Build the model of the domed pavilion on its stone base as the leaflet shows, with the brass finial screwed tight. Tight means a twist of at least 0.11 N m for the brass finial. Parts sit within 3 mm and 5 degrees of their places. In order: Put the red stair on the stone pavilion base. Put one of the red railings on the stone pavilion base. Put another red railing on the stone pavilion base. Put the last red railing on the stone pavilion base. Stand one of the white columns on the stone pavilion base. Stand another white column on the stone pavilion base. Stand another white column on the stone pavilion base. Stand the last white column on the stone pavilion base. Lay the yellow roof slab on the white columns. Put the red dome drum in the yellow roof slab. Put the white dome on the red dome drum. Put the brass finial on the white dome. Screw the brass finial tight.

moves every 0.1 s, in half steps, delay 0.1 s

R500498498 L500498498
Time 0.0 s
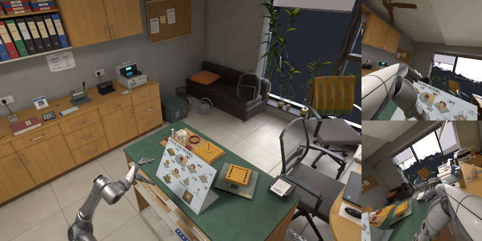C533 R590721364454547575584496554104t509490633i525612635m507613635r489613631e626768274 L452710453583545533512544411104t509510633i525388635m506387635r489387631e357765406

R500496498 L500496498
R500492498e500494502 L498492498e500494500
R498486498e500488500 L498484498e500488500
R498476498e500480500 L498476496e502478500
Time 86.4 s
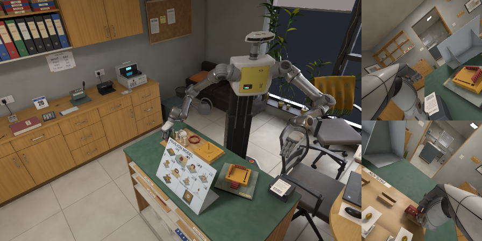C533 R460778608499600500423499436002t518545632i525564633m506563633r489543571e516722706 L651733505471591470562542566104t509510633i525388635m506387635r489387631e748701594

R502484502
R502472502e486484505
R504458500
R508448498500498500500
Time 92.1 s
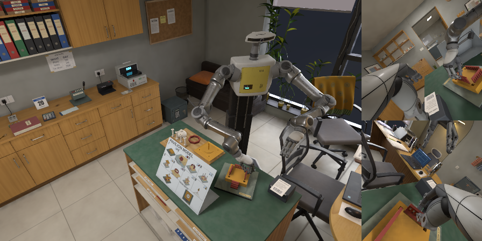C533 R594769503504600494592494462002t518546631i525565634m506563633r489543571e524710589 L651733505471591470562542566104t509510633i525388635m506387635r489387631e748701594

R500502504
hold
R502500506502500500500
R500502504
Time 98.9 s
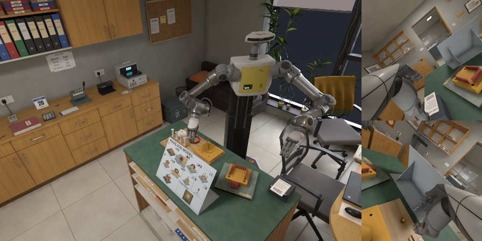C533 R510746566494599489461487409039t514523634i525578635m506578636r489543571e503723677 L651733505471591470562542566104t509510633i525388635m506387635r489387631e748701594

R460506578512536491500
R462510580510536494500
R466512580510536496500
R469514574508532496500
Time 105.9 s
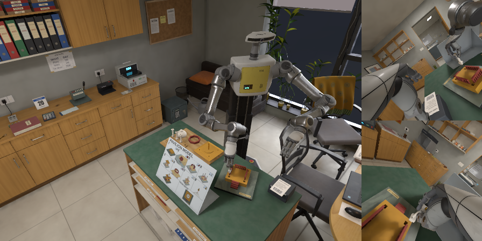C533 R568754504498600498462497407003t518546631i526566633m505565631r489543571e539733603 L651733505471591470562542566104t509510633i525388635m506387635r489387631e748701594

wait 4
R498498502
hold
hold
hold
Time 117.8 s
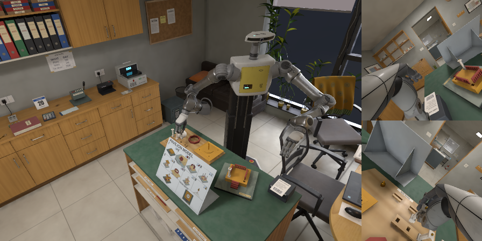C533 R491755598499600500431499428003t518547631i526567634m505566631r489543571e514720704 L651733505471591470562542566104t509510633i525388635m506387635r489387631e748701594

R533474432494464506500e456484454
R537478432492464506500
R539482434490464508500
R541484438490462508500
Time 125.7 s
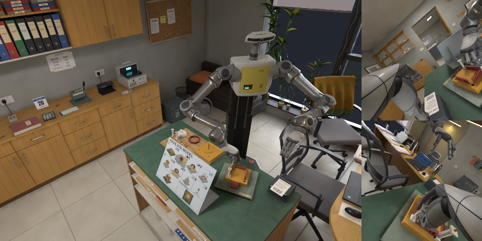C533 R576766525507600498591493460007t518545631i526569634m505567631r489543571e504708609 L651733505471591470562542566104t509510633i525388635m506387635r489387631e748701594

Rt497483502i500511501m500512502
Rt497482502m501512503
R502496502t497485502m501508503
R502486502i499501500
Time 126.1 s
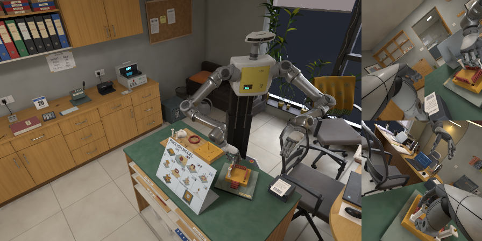C533 R576766525507600498591493460034t515529633i526579635m506579634r489543571e504708609 L651733505471591470562542566104t509510633i525388635m506387635r489387631e748701594

R502474504t499496501i499499500m501500501
R500460504m500498500
R500454504m500498500
R498452504
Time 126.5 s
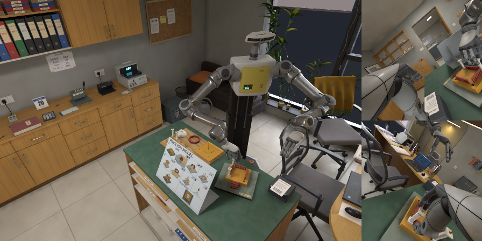C533 R576760525507600497591492460040t514523634i525579635m507580635r489543571e503706609 L651733505471591470562542566104t509510633i525388635m506387635r489387631e748701594

R496456506
R489460515
R479464523
R479474523
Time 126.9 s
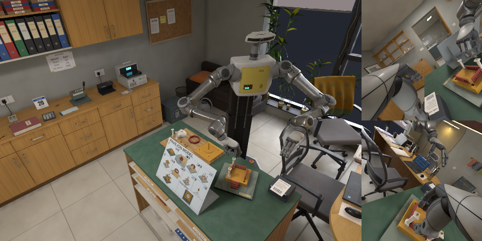C533 R574752527507600497591493460040t514523634i525579635m507579635r489543571e500701609 L651733505471591470562542566104t509510633i525388635m506387635r489387631e748701594

R485482517
R494490508
hold
hold
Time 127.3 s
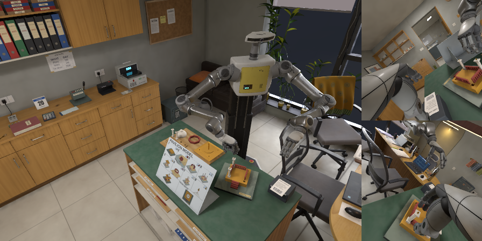C533 R571749530507600497591493460040t514523634i525578635m507579635r489543571e496698612 L651733505471591470562542566104t509510633i525388635m506387635r489387631e748701594

hold
Re508510496
R502496504e518538503
Re534568508
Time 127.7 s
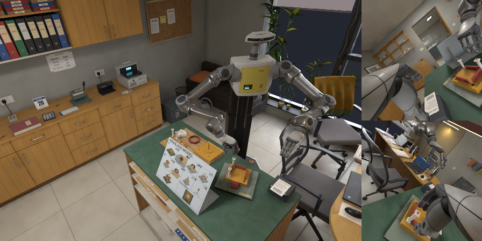C533 R571749530507600498591493460040t514523634i525578635m507579635r489543571e496699612 L651733505471591470562542566104t509510633i525388635m506387635r489387631e748701594

Re547582510
Re554584509
Re562582505
Re568578503
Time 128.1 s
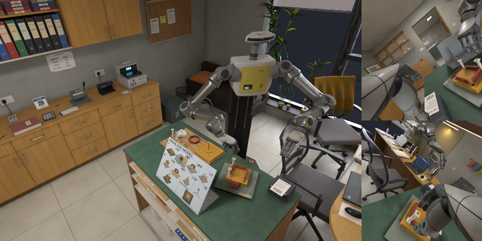C533 R571749530507600497591492460039t514523634i525578635m507579635r489543571e504713615 L651733505471591470562542566104t509510633i525388635m506387635r489387631e748701594

Re560562499
hold
hold
hold
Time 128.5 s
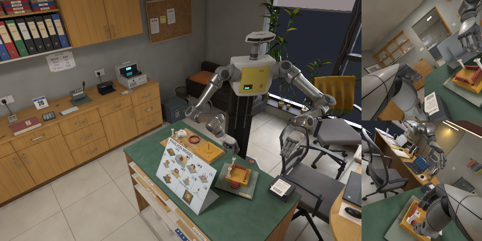C533 R572749530507600497591492460039t514523634i525578635m507579635r489543571e514726617 L651733505471591470562542566104t509510633i525388635m506387635r489387631e748701594

R500496502
R498482502
R496468504500502500500
R486460507498506500500
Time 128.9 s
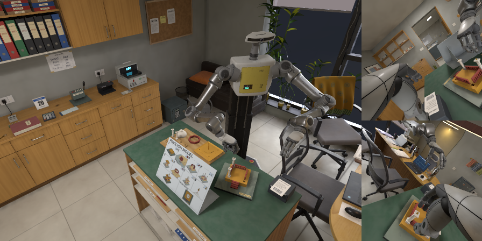C533 R571747530507600497591493460039t514523634i525578635m507579635r489543571e514725616 L651733505471591470562542566104t509510633i525388635m506387635r489387631e748701594

R476460511498512502500
R461466516496518502500e483496521
R449474518496524502500e482502537
R435482525494530502500e478504553
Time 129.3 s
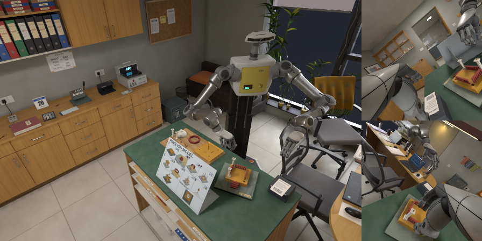C533 R565740532506600495587492451039t514523634i525578635m507579635r489543571e510723619 L651733505471591470562542566104t509510633i525388635m506387635r489387631e748701594

R427486529490534504500e477506565
R423490534488536505500
R424492536488536505500
R426494537488538505500
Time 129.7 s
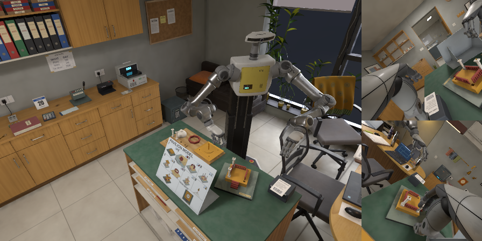C533 R550737537501599487573490432039t514523634i525578635m507579635r489543571e506724633 L651733505471591470562542566104t509510633i525388635m506387635r489387631e748701594

R428498539488538505500
R430498541490538504500e509522574
R430500545492538504500e515522569
R430500547496538502500e517520565
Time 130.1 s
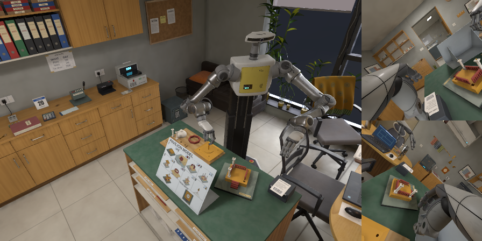C533 R534736545494598480552486416039t514523634i525578635m507579635r489543571e505728650 L651733505471591470562542566104t509510633i525388635m506387635r489387631e748701594

R432500551498540500500
R432502553500540498500
R434502555500540496500
R437504557500540496500
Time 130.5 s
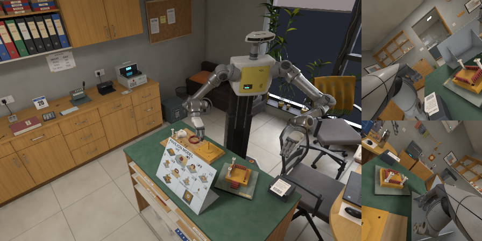C533 R519737555490598481527484405039t514523634i525578635m507579635r489543571e509731664 L651733505471591470562542566104t509510633i525388635m506387635r489387631e748701594

R439504559502540496500
R443504561504540496500
R445506563504540496500
R447506567504540494500
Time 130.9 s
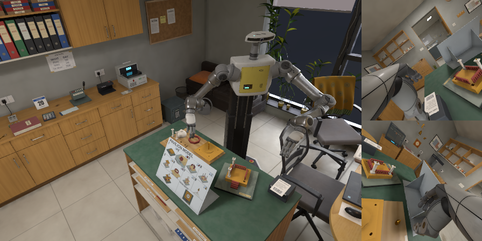C533 R507738567489598484498484401039t514523634i525578635m507579635r489543571e514733675 L651733505471591470562542566104t509510633i525388635m506387635r489387631e748701594

R447506569506538494500e530512535
R451508570506538492500e527512531
R453510570508538492500e523508531
R455510572508540492500
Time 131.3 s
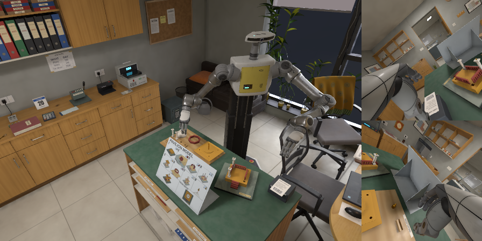C533 R496739581491599490471487405039t514523634i525578635m507579635r489543571e520736684 L651733505471591470562542566104t509510633i525388635m506387635r489387631e748701594

R457510576508540492500
R462514578508538492500
R464518580508538492500
R466522578506536494500
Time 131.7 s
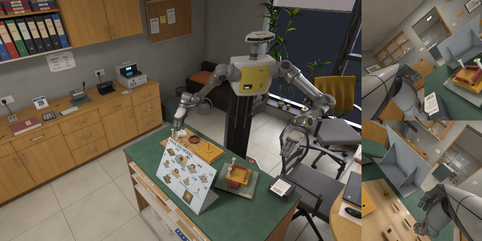C533 R487742597496600496446494416039t514523634i525578635m507579635r489543571e525736692 L651733505471591470562542566104t509510633i525388635m506387635r489387631e748701594

R469526574506534494500
R477534561504528496500
R482540549504522498500
R490550535502516498500
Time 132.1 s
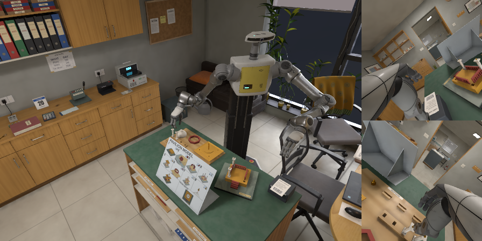C533 R481748611499600499428499430039t514523634i525578635m507579635r489543571e533737699 L651733505471591470562542566104t509510633i525388635m506387635r489387631e748701594

R495554522502510500500
R499548512
R500534506
R500518504
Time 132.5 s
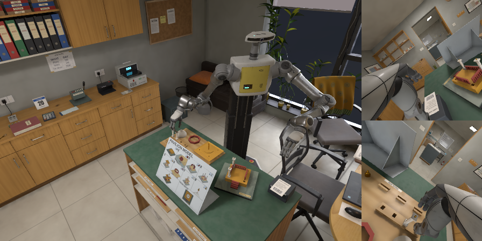C533 R480758614500600500424500435039t514523634i525578635m507579635r489543571e540740701 L651733505471591470562542566104t509510633i525388635m506387635r489387631e748701594

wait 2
R502498502
R502500502
R502508500
R502518500
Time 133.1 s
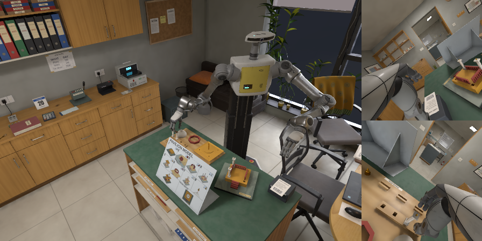C533 R480760615499600500424500435039t514523634i525578635m507579635r489543571e542740701 L651733505471591470562542566104t509510633i525388635m506387635r489387631e748701594

R502528502498502500500
R502536502
R502536502500500500500
R502532502
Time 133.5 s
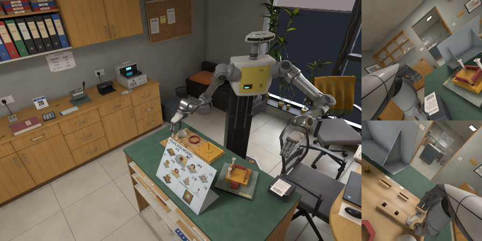C533 R480765614500600500424499436039t514523634i525578635m507579635r489543571e545742701 L651733505471591470562542566104t509510633i525388635m506387635r489387631e748701594

R502524504
R500516504
R500508502
hold
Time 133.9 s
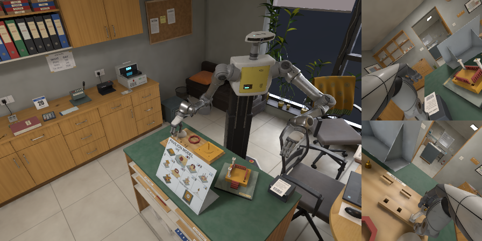C533 R480771615500600500424500435039t514523634i525578635m507579635r489543571e548743701 L651733505471591470562542566104t509510633i525388635m506387635r489387631e748701594

hold
hold
Rt501506501i501497501m501497501
Rt502512499i501494499m500494498
Rt502512498i501494499
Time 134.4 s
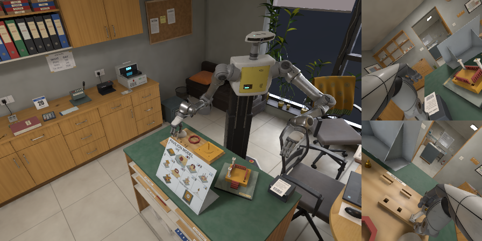C533 R480771614500600500424500435035t514526635i526577636m507577635r489543571e548743701 L651733505471591470562542566104t509510633i525388635m506387635r489387631e748701594

Rt502512498i500494499m499494498
Rt502512498i500494499m500494498
Rt502510498i499494499m500494498
Rt502511497i499494498m500494498
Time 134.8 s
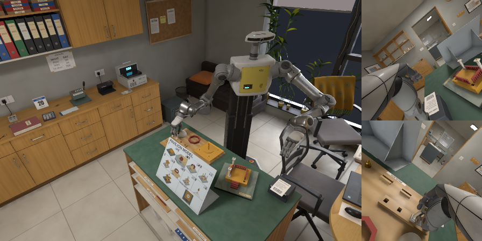C533 R480771614500600500424500435011t517541632i526569634m506569632r489543571e548743701 L651733505471591470562542566104t509510633i525388635m506387635r489387631e748701594

Rt502510496i499494498m499495497
Rt502511496i499494498m499495497
Rt502511495m499495497
Rm500495498
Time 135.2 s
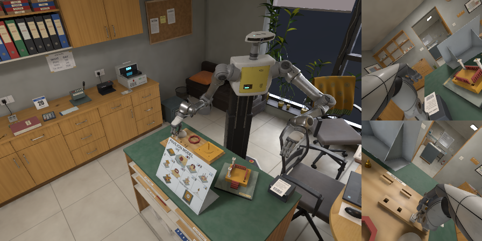C533 R480771614500600500424500435004t518546631i526566633m506566630r489543571e548743701 L651733505471591470562542566104t509510633i525388635m506387635r489387631e748701594

Rt502510496
R502496504
R502486504
R500474502
